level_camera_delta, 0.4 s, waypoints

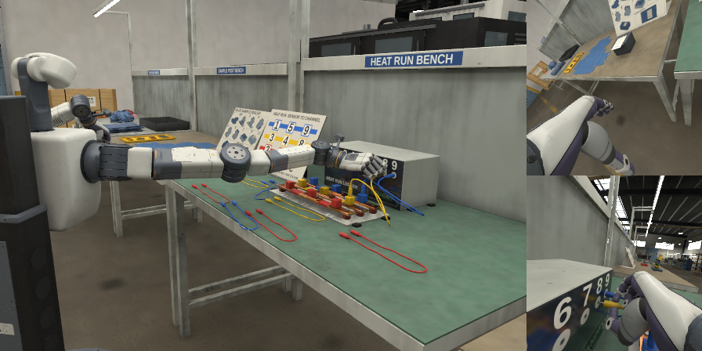R 394 325 1333, 74 67 -4, 44 -53 -72, 1, tips 17 34 106, 19 56 108, 7 44 65, -10 42 58, -22 41 53. L -680 308 1722, 0 100 0, -16 0 -99, 96, tips 15 12 123, 21 -106 124, 4 -106 125, -13 -107 122, -28 -104 102. Base. Camera 1252, 0 23 97, 100 0 0

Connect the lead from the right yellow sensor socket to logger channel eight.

R498499505500500500499t502505498i501495497m500500498r500500499l500500500 L500500500 B500500500
